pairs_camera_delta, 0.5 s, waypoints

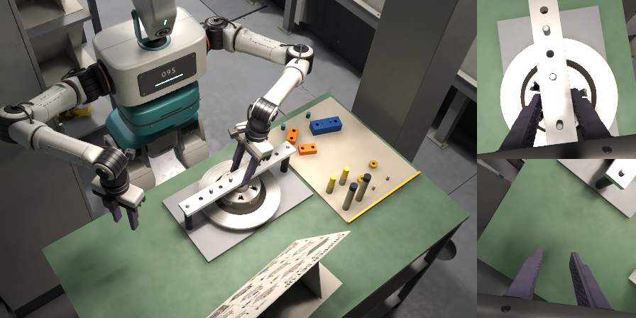R -307 168 1374, -3 61 79, 90 37 -24, 44. L 5 49 1569, -26 71 66, -60 -65 47, 48. Base. Camera 1414, 3 -61 -79

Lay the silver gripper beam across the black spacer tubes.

R: position x=+0 y=+0 z=+0 | L: position x=+0 y=+4 z=+6 rotation rx=-0.4 ry=+0.0 rz=+0.0 grip=-10 | base forward=+0 left=+0 turn_left=+0.0
